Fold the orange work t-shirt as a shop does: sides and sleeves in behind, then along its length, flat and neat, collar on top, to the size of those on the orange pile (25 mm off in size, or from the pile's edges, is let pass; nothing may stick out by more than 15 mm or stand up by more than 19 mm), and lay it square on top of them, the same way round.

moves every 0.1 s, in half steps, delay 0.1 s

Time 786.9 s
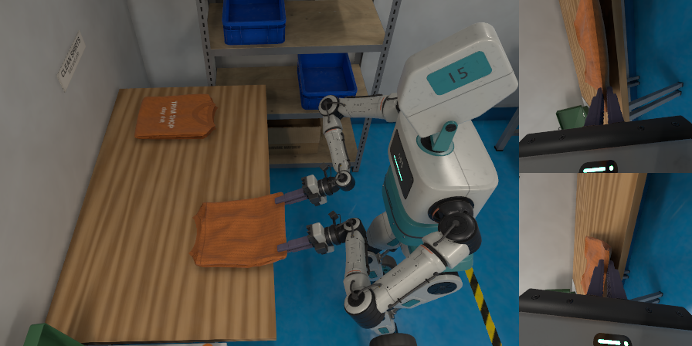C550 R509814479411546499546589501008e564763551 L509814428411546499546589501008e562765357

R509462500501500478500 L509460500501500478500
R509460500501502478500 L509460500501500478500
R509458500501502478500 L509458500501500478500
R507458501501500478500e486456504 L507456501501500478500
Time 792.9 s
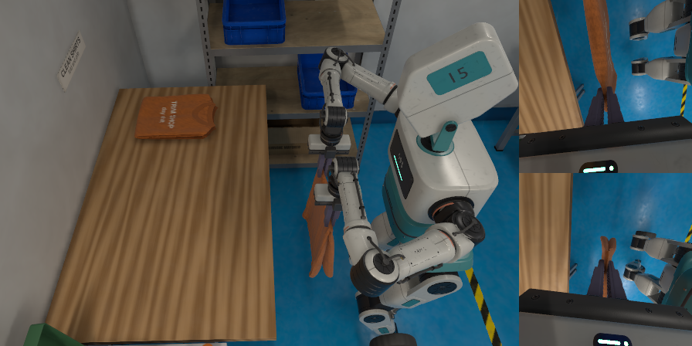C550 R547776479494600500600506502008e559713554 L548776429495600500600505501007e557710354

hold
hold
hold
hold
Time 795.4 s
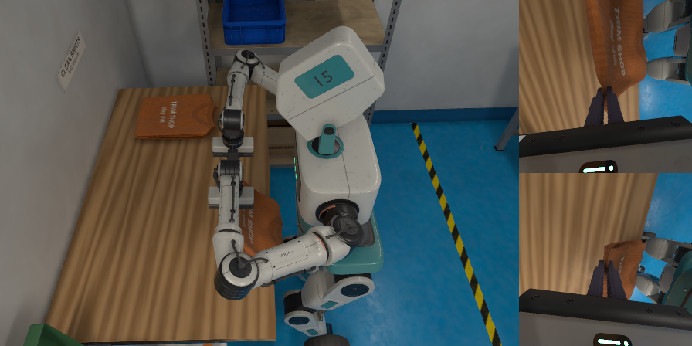C550 R471776478494600500600506502008e483713553 L472776428495600500600505501007e482710353

hold
hold
hold
hold
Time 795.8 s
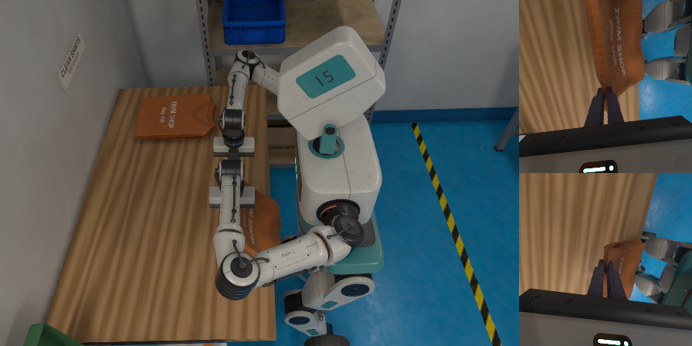C550 R472776478494600500600506502008e483713553 L472776428495600500600505501007e482710353

hold
hold
hold
hold
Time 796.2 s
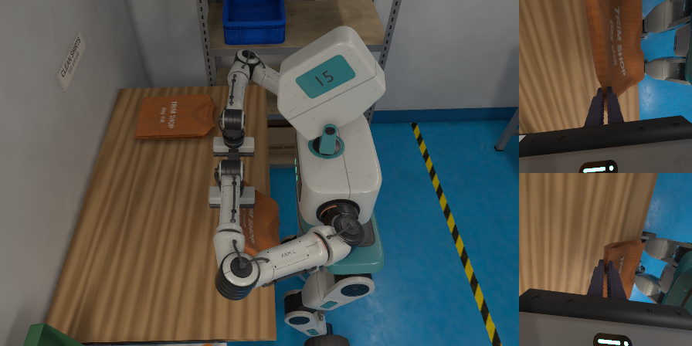C550 R471776478494600500600506502008e483713553 L472776428495600500600505501007e482710353

hold
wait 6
R491514500501500493500 L491514500501500493500
R479530499500500485500 L479530499500500485500
R471542498501502482500 L469542499501500482500
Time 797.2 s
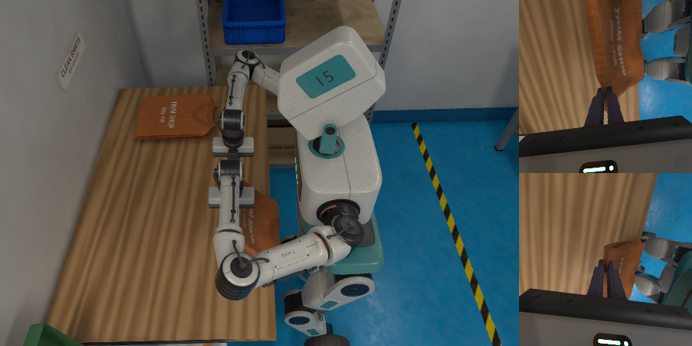C550 R470778478498600500600502502008e482716552 L471778428499600500600501501007e481713354

R467546500501502484500 L467546500501500484500
R467546500500500485500 L467548500500500485500
R467546500500500485500 L467546500500500485500
R470544501500500487500 L469544499500500487500
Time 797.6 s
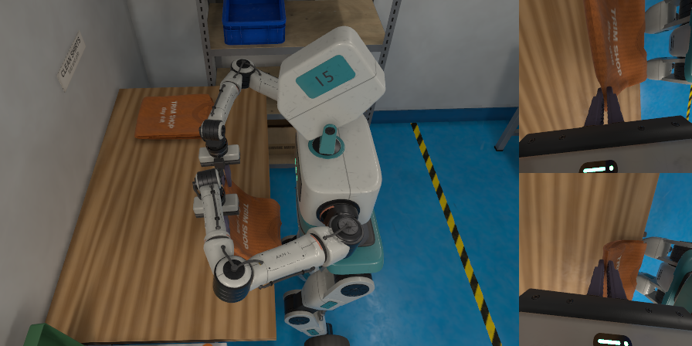C550 R464787478510599500599490502007e479721550 L465787428511599500599489501007e478719356

R473542499501500488500 L472542497502500490500
R475540498499500489500 L475540498500500491500
R475538498499500489500 L474538501499500489500
R473538499500502491500e488518479 L474538501501500488500e491518519
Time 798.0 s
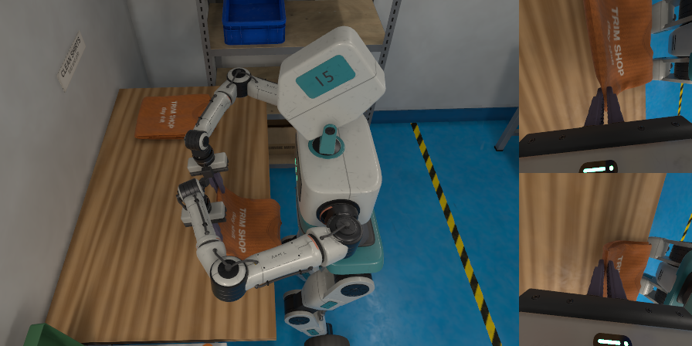C550 R458797478520598501598480502007e476727545 L458797428520598500598480501007e476726360

R475540498500500491500e488514475 L475538498502500490500
R478538499499500489500 L477538498500500491500
R478536499499500489500 L478538499499500489500
R478536499500500491500 L478536501500500491500
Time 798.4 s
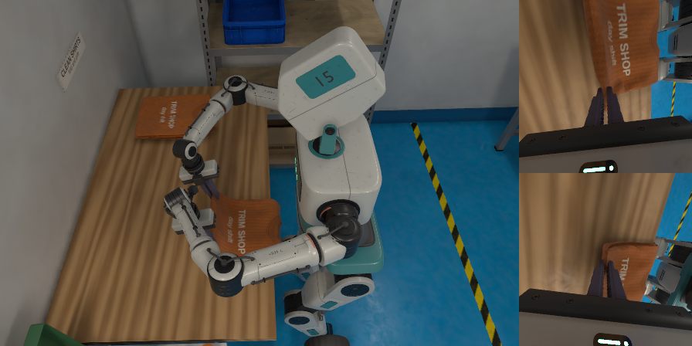C550 R452805478529596500596471501007e474732540 L453805428528596500596472501007e474731365

R478536499501500493500 L479536499499500494500
R479534499501500493500 L479536499499500494500
R480534500501500493500 L480534500501500493500
R480532500499500494500 L480530500501500493500
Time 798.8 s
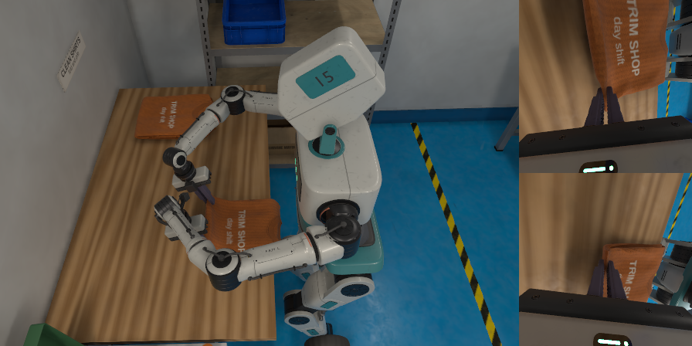C550 R447813478535594501594465501007e472737533 L448814428535594500594465501007e472737371

R480530500499500494500 L480528500499500494500
R479526499 L479524499500500496500
R479522499501500497500 L478522499
R480516500 L479518499499500498500
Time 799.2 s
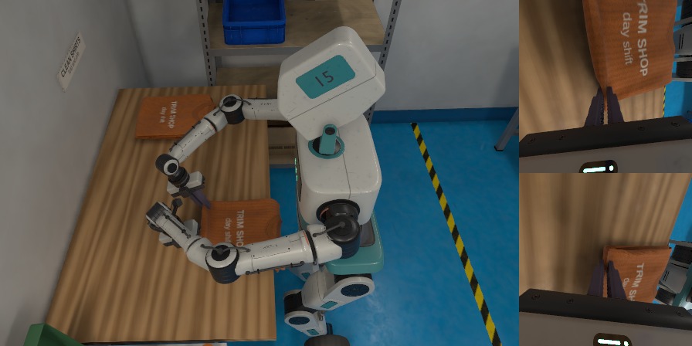C550 R443820478540592500592460502007e471742527 L443820428540592501592460501007e471742378

R483514501 L485514500
R489508501 L491508500
hold
hold
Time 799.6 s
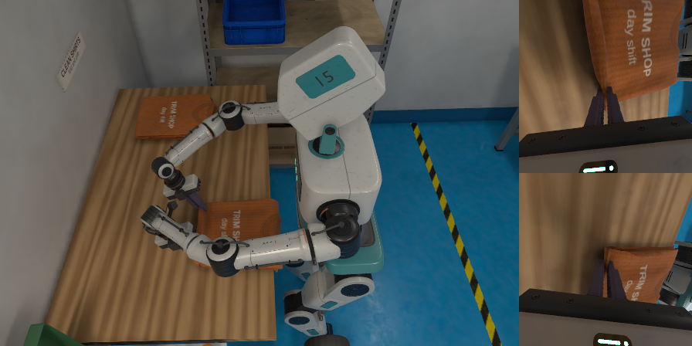C550 R439823478541591500591459501007e470744522 L440823428541591500591459501007e471744384

hold
R500502500
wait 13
R497500499500500500513 L498502501501500502512
R496500500499502503515 L496502500500498504515
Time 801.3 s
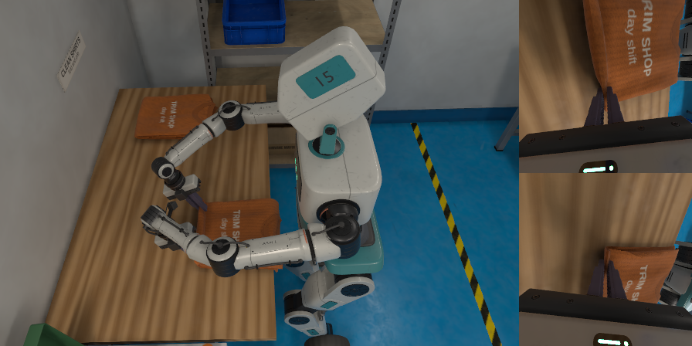C550 R439823478540591501591460501007e470744522 L440823428541591500591459501007e471744383

L494502501
R496500500501500502517 L494502501501500502516
R493502499502500504500 L496502500501500502500
R495500498500500504500 L496500500500500504500
